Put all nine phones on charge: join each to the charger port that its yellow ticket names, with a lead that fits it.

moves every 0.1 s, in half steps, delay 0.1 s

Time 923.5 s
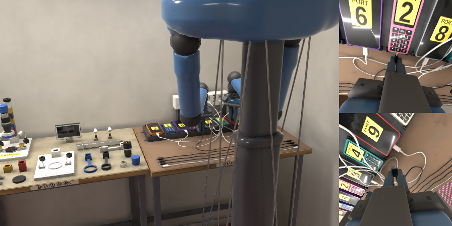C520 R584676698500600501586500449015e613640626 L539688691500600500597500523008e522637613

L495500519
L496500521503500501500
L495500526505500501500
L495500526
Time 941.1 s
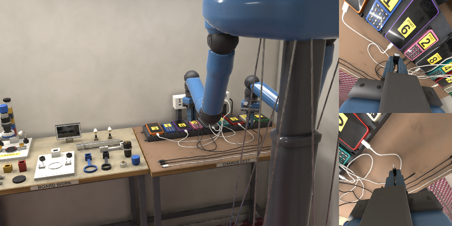C520 R600678684501600500597499475008e645640623 L530670694499600500575501566015e544634621

R441506521501464502500 L550474573500536500500
R443510522500464500500 L540478579500536500500
R445512525500464500500 L529482585502536499500
R449520528498466501500 L517490588502534499500
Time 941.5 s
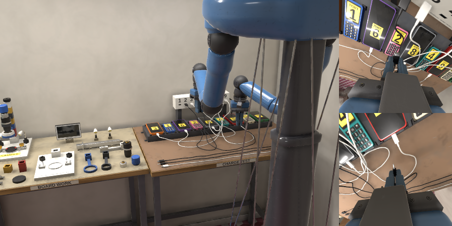C520 R588680689501600500600499502008e637637631 L541665711499600499590501543015e547626636

R456526531498468501500 L505494588502532499500
R467532531501476502500 L497498574500522500500
R479534527501488502500 L493500555500512500500
R490520515 L494502529
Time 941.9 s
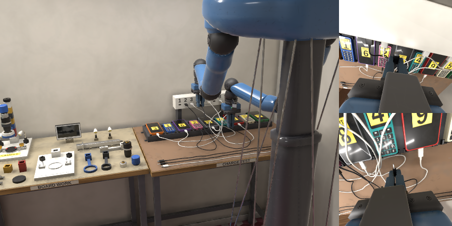C520 R579687696500600500597500523008e631634637 L542665728500600499597500524015e546614651

L496500509
hold
L501498497
R500500500
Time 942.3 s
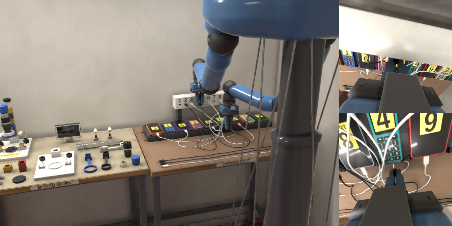C520 R578688697500600500597500523008e631634637 L541665731500600500597500523015e546613651

hold
hold
R499500505 L498498504
R496500509502500499500 L496498509502500499500
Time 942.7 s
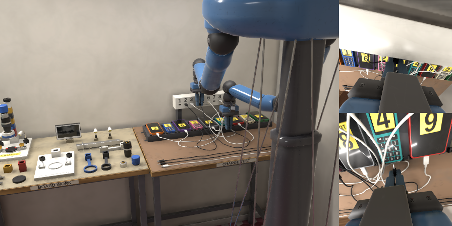C520 R578688697500600500597500523008e631634638 L541665731500600500597500523015e546612652

R495500512 L495498512
R496500514 L495500515
R497498515 L496500516
R497500518 L495500519503500501500
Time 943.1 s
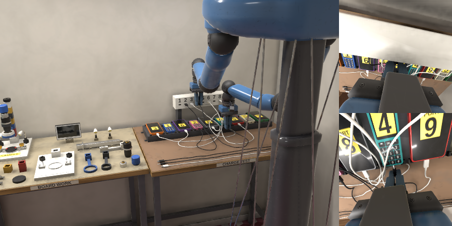C520 R577688700501600500597499523008e629633640 L540665733501600500597500523015e545609654

R494500522 L495500526
R494500525 L492500530505500501500
R493500527503500501500 L491500536
R491500531 L489500537508500502500
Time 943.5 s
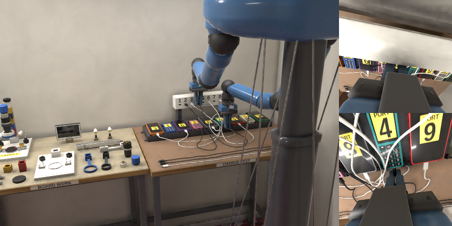C520 R577688701501600499597499523008e628631642 L540665735500600500597500523015e545606657

R489500537506500503500 L491500536508500502500
R489502541
R489502537
hold
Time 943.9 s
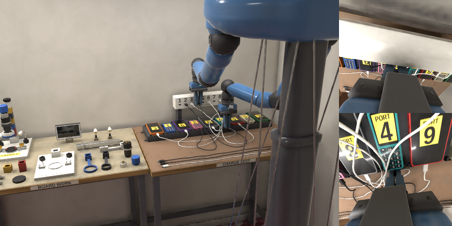C520 R577688702501600499597499524008e627630644 L540665735500600499597500523015e545605657

hold
R492502526 L493500527507500500500
R494502517505500501500 L495500519505500501500
R496502509 L497500511503500501500
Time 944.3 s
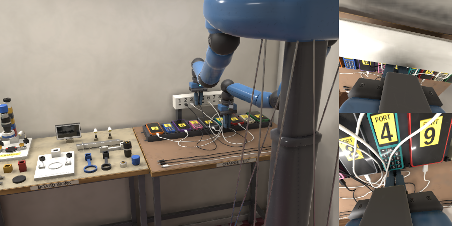C520 R577688702501600499597499524008e628631643 L540665735500600500597500523015e545607657

R499502503 L499500503
R500502500501500502500 L500500500
R501500497 L502500499
L502498499500500500500
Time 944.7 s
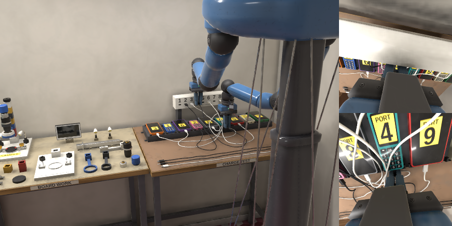C520 R577688702500600500597500524008e629632641 L540665735500600501597500523015e545609655

hold
hold
R499502498500500500513 L501500497500500500511
hold
hold
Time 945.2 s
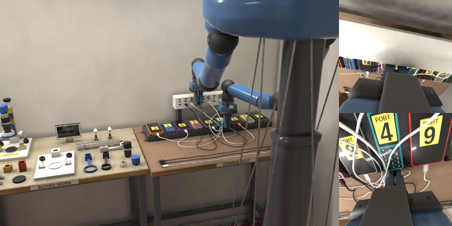C520 R577688702500600500597500524008e629632641 L540665735500600501597500523015e545609654

hold
L501498497
hold
hold
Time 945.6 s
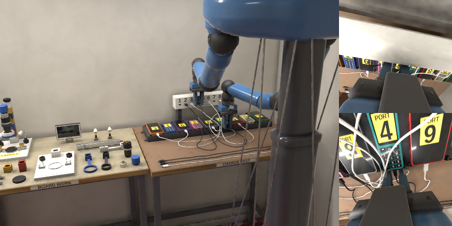C520 R577688702500600500597500524021e629632641 L540665734500600500597500523026e546610654

hold
hold
R501470497500504500500 L504474486500496500500
R506444494500510500500 L507454468500490500500
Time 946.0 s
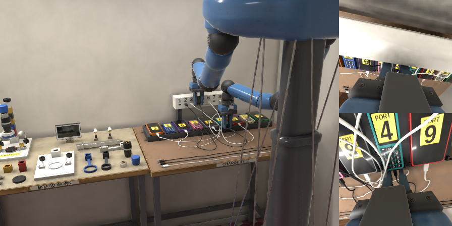C520 R577686701500600500597500523021e629632641 L540663733500600500597500525026e546611653

R523448484500522500500 L514468438500480500500
R546466475500532500500 L520492412500470500500
R559480470500536500500 L508512400499464498500
R562488468500536500500 L490524404499462498500
